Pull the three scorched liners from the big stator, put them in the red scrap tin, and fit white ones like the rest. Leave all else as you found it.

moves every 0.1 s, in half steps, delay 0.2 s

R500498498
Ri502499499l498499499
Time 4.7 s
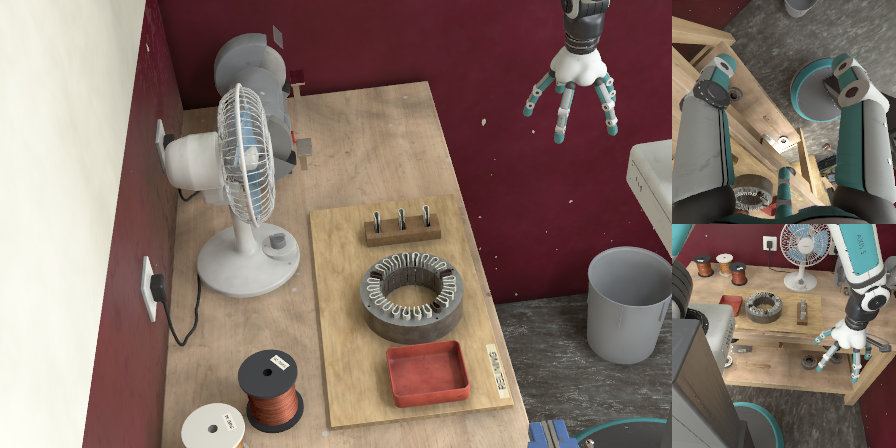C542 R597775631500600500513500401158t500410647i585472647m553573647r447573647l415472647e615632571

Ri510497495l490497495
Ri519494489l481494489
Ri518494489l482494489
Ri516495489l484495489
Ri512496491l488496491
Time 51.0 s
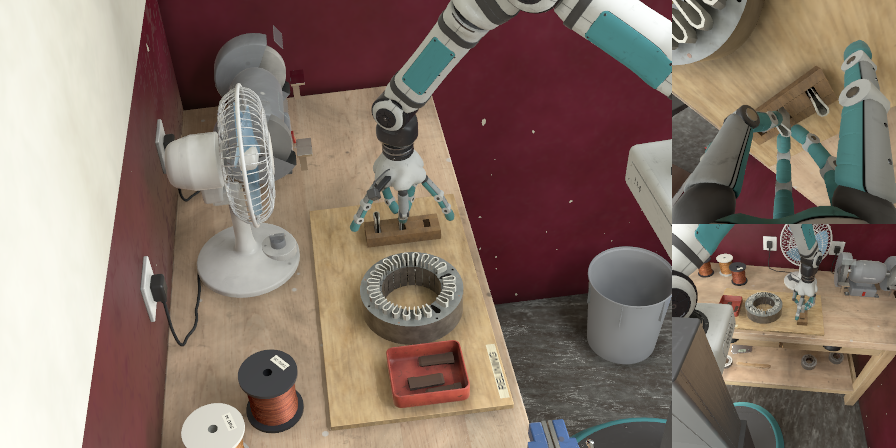C542 R507803596500600500492500600017t500483646i596469642m510513647r490513647l410471645e563662563

R502460498
R502438498
R502424496500502500500
R507424490500506500500
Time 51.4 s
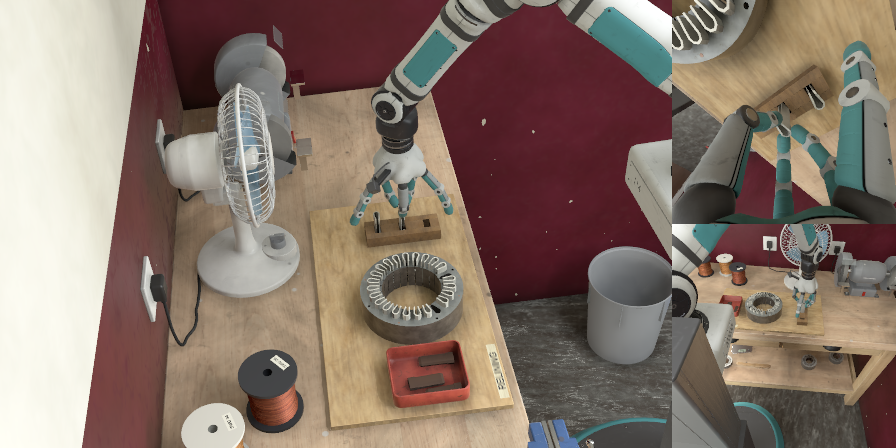C542 R507795596500600500492500600017t500483646i596469642m510513647r490513647l411471645e566656561

R510438479500518500500
R517460461500532500500
R527482440500550500500
R536492420500566500500
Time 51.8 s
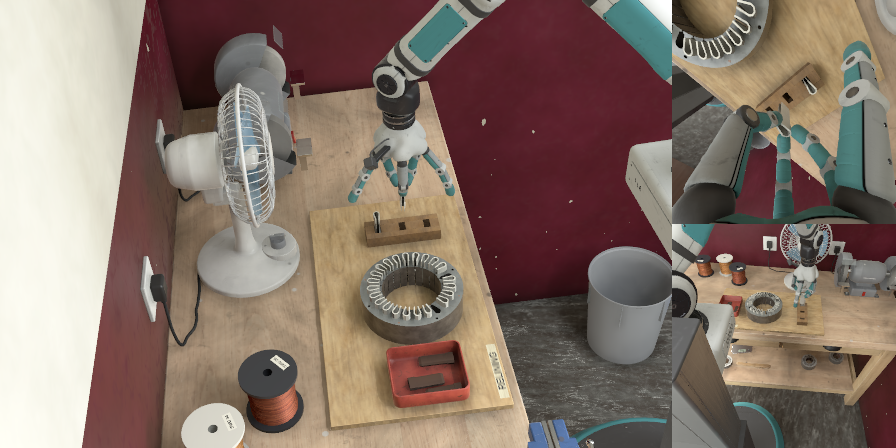C542 R509782591500600500505500600017t500483646i596469642m510513647r490513647l411471645e571647556

R541496407500576500500
R541498403500582500500
R541500405498582500500
R541498411498578500500
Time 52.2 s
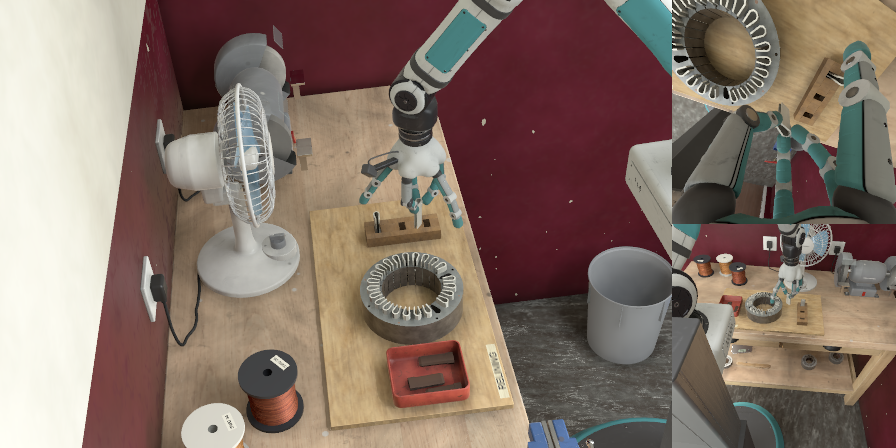C542 R517782572500600501557499582017t500483646i596469642m510513647r490513647l411471645e575639547

R536500420498570500500
R529504436500556500500
R521512457500538500500
R512522477498520500500
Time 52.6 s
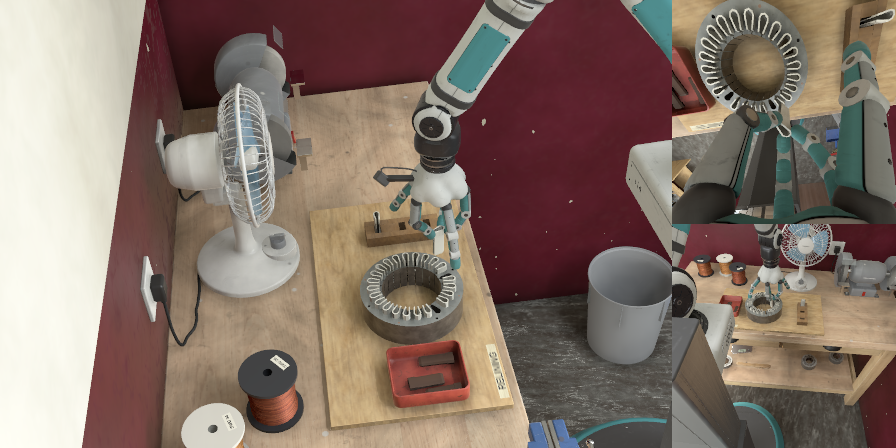C542 R525782555500600501590500544017t500483646i596469642m510513647r490513647l411471645e578635539

R507530490498510500500m494496497r506495496
R502528500
R502520502
R504508500
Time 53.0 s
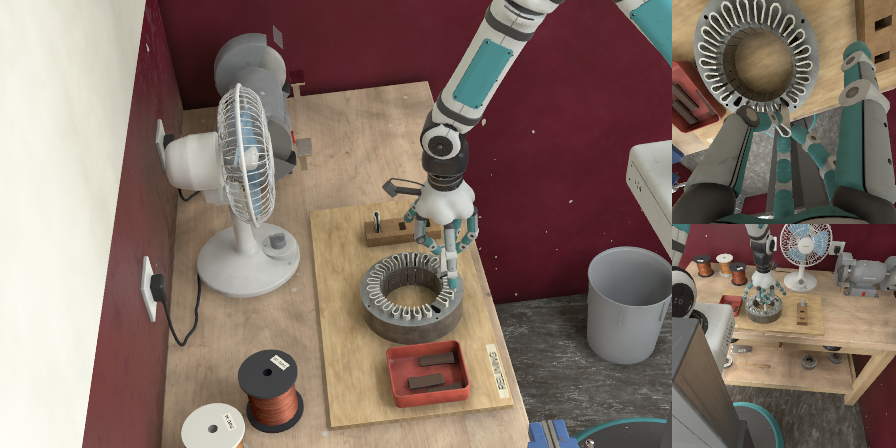C542 R526788552500600500594500534017t500483646i596469642m509513647r490513647l411471645e575637539

hold
R502498500
hold
hold
